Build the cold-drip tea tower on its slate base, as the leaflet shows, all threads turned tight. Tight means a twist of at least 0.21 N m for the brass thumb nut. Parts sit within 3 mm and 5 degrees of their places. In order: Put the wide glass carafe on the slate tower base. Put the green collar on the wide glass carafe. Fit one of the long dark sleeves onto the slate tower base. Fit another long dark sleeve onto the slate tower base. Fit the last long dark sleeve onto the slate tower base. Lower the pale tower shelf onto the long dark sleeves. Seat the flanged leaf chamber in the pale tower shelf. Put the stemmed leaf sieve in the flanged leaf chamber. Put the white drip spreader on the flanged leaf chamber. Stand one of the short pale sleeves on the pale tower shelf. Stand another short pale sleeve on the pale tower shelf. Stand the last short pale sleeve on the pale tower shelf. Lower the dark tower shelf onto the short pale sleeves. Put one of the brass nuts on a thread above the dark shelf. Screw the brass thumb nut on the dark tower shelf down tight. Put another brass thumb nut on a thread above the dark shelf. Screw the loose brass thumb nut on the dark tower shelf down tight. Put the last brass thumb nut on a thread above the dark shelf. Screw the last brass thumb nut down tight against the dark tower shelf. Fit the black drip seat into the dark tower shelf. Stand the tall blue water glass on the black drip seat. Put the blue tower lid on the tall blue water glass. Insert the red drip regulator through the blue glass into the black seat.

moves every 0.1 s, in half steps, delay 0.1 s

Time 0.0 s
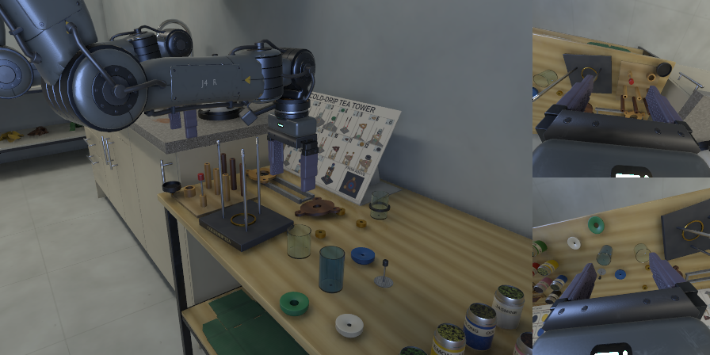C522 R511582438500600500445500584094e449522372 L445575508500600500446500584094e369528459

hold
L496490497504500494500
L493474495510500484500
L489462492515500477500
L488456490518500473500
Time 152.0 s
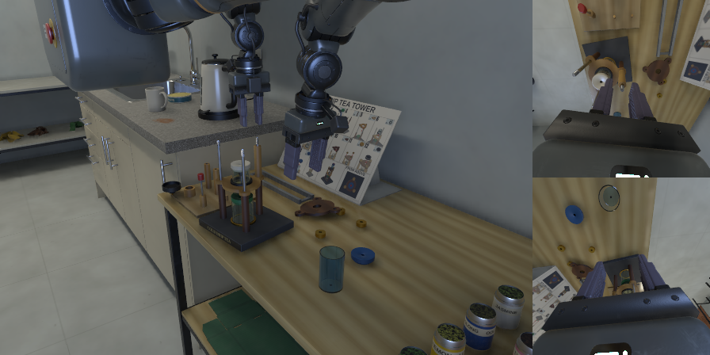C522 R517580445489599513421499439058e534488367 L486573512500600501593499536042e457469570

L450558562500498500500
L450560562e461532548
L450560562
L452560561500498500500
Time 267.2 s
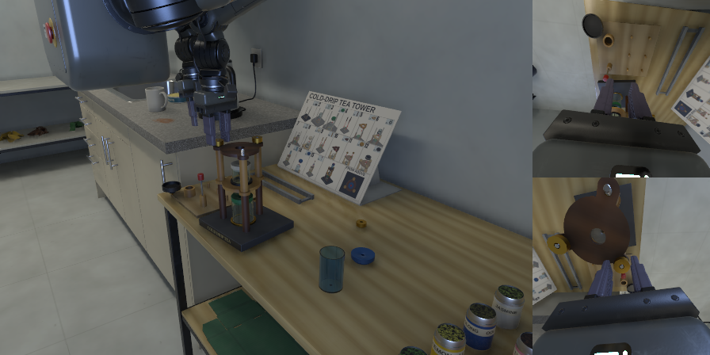C522 R468580500500600500440500420034e524477468 L450581548508598485588500547029e391485601

R500498500500394500500e490476503
R500500500500394500500
R500500500500396500500e487470502
R500500500500396500500
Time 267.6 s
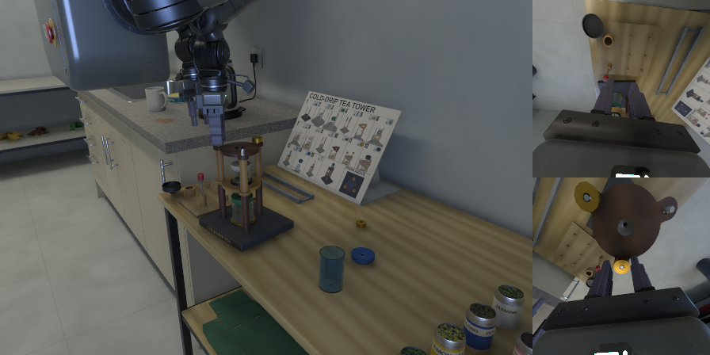C522 R468580500500600500516500401034e522471469 L450581548508598485588500547029e391486601

R500500500500396500500
R500498500500394500500
R500500500500394500500e486474503
R500500500498396501500
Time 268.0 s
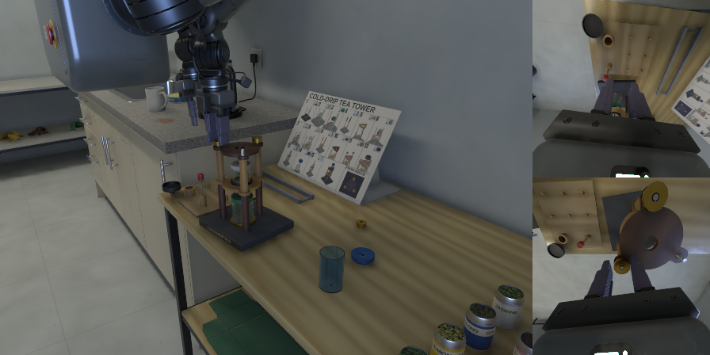C522 R468580500501600500582500443034e519466469 L450581548508598485588500547029e391486601

R500500500498396501500
R500500500501394502500e483472502
R499500498501394502500
R500500500500396500500
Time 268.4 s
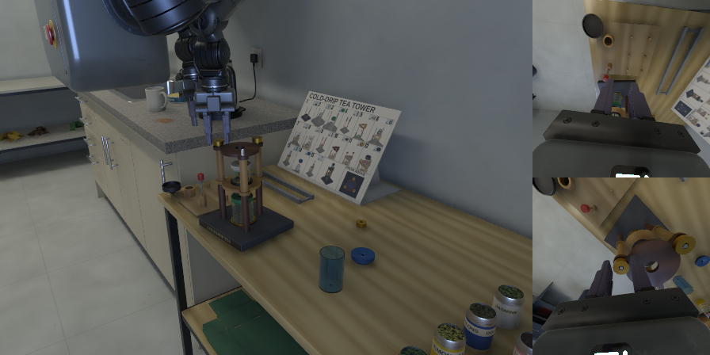C522 R468580500500600500600500509034e516462470 L450581548508598485588500547029e391486601

R500500500500396500500
R500500500500396500500
R500500500500396500500e478474504
R500498500500394500500
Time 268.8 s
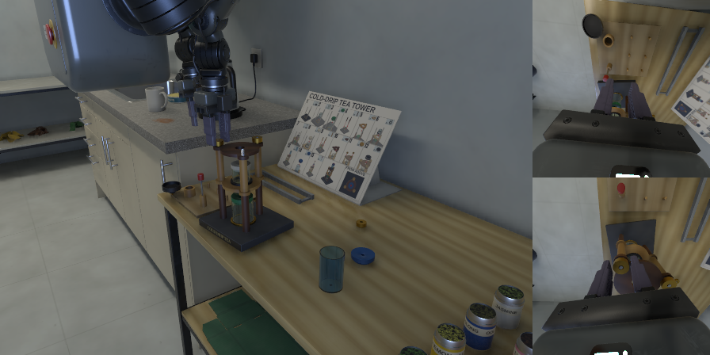C522 R468580500500600500555500584034e510456471 L450581548508598485588500547029e391486601

R500498500500394500500e497496499
R501500502500396500500
R501500502500396500500e496498502
R500500500500396500500e506504499
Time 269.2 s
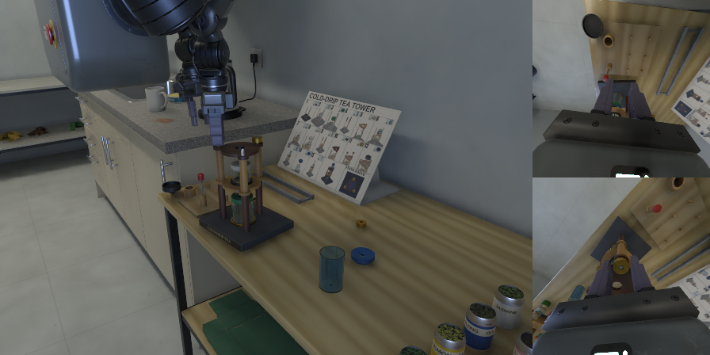C522 R468580500500600500488500599034e509455471 L450581548508598485588500547029e391486601

R500500500500408500500
R502500499500426500483
R500500500500456500500
R500500500500484500500
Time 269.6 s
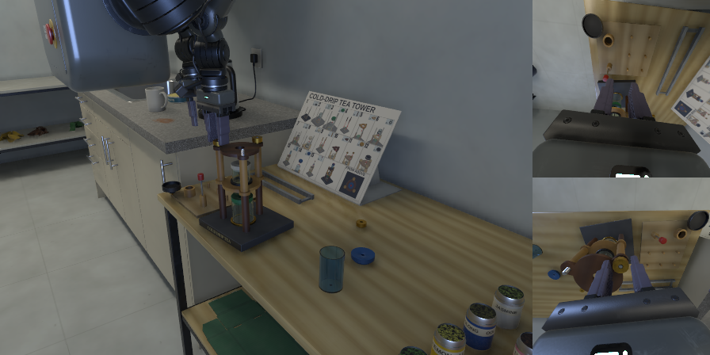C522 R468580500501600500425500566034e508454471 L450581548508598485588500547029e391486601

R500500500
hold
hold
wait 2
R498500501500546500500
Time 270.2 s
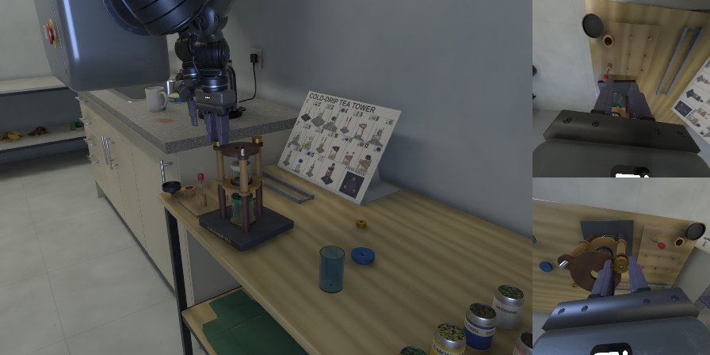C522 R468580500501600500423500564027e508454471 L450581548508598485588500547029e391486601

R498500501500590500500
R498500501501606502500
R498500501501608502500
R498500501501608502500e520520495
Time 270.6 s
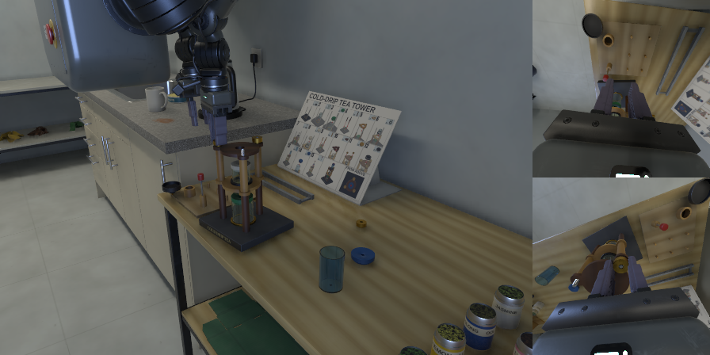C522 R468580500501600500476500597027e513459470 L450581548508598485588500547029e391486601

R498500501500608500500
R499500503500608500500
R497500504501608502500
R497500504501608502500
